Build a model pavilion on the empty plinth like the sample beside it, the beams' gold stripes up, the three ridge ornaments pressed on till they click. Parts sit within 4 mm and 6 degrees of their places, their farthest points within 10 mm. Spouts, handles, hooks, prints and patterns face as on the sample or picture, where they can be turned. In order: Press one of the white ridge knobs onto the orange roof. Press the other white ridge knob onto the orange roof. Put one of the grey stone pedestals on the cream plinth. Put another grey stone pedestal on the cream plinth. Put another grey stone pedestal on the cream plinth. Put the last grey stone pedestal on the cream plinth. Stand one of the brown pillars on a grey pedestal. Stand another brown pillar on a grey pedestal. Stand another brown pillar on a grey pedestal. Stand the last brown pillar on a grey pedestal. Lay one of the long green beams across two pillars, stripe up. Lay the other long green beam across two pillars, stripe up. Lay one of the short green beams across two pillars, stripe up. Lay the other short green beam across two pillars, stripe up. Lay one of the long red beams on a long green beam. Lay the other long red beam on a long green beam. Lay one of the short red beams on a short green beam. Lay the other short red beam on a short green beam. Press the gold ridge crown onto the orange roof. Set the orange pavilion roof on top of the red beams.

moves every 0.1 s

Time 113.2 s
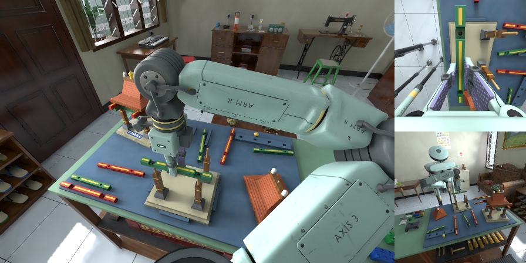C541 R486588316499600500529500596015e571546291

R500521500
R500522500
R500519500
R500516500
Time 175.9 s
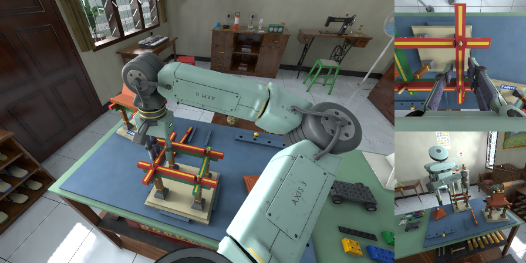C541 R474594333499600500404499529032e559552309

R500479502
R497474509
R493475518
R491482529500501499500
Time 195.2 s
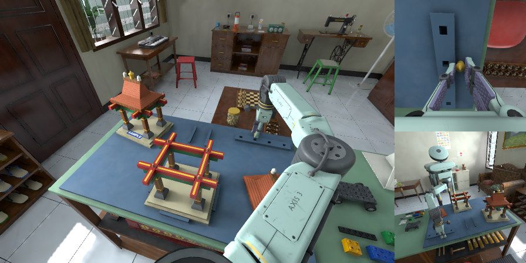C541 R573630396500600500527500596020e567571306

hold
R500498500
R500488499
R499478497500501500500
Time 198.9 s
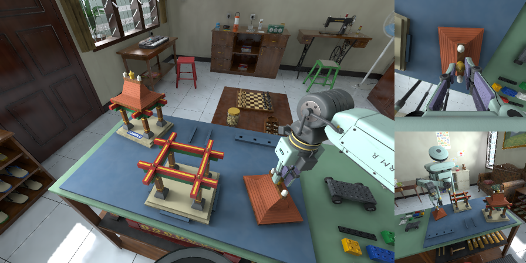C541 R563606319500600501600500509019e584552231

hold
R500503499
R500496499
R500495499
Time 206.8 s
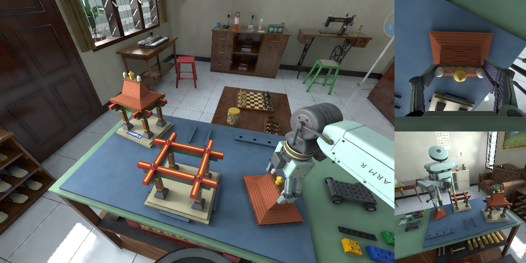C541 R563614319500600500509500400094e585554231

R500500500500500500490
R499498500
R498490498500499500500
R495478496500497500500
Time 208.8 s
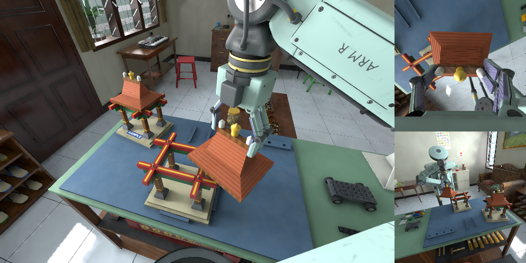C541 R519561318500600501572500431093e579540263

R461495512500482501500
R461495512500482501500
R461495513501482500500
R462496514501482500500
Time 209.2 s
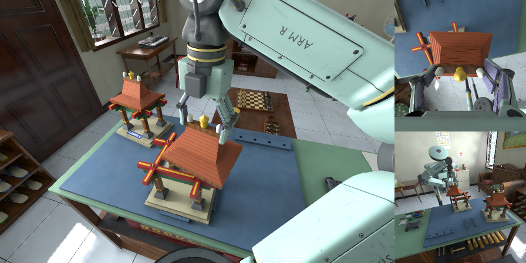C541 R502559323500600501588501453093e572536279

R466500513500483500500
R472506511500486501500
R481514507501491501500
R490517503501496500500
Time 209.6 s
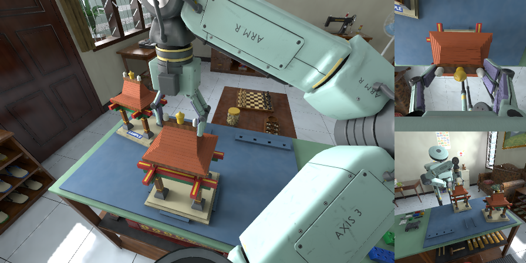C541 R491561328499600500596501471093e565535291

R497512501500499500500
hold
hold
hold
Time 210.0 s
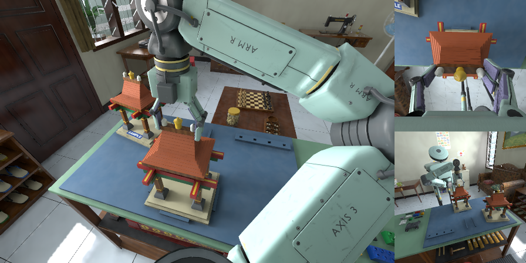C541 R489565328499600501596501473093e565537291

R501502498
R501506497499500499500
R500507498
R500507499e502506503
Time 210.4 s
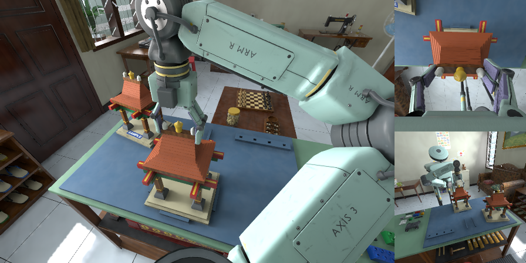C541 R489568327500600500596500473093e566537291

R500508500
R500509500
R500506500
hold
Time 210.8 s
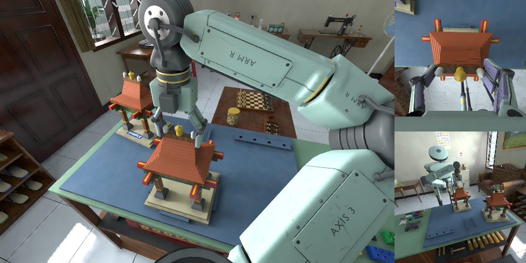C541 R489570327500600500596500473093e567540292

R500501500
hold
R500500500
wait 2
R500501500500499500526
hold
R500501500500500499500
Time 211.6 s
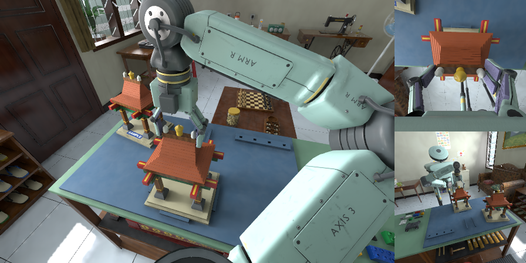C541 R489570327500600500597500474101e567540292

hold
R500500500500500500500
hold
hold
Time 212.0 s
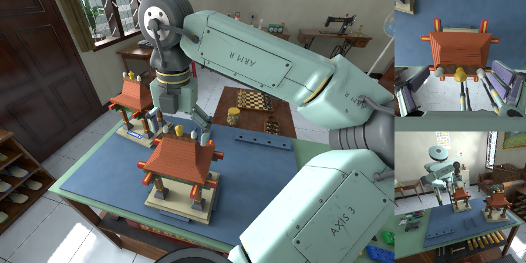C541 R489570327500600500596500474120e567540292

hold
R500494500
R500483500
R499471500
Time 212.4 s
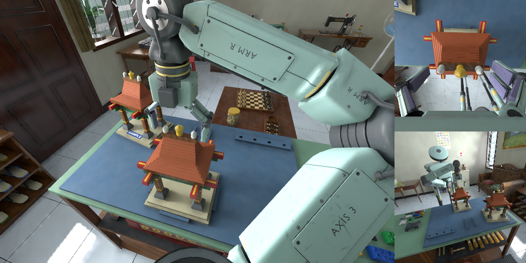C541 R489566327500600500596500474120e566538292

R499463499
R500466494
R502477484
R503487471
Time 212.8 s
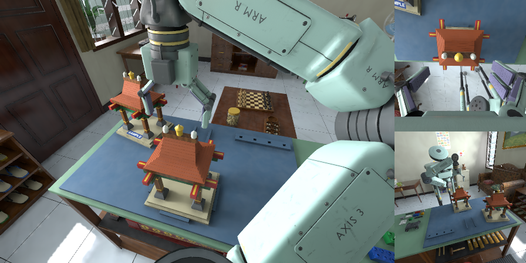C541 R490553323500600500596500474120e563532290

R504494458
R504498457
R504500463
R503500476e506503492
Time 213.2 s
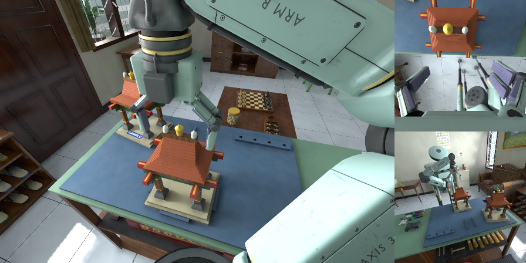C541 R491552306500600501596500474120e568531281

R501501490
hold
hold
hold
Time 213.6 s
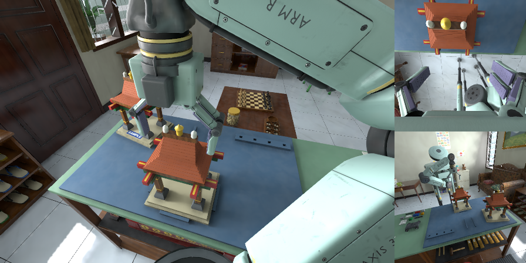C541 R491552305500600500596500474120e568532281

hold
hold
hold
hold
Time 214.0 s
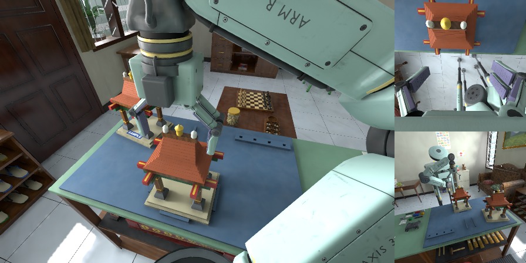C541 R491552305500600500596500474120e568532281

hold
hold
hold
hold
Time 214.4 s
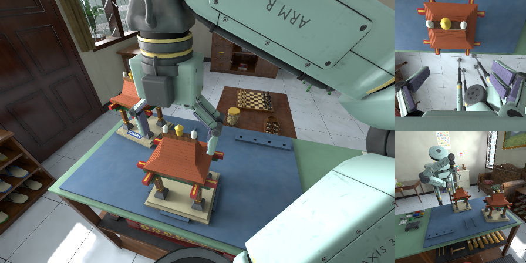C541 R491552305500600500596500474120e568532281

done
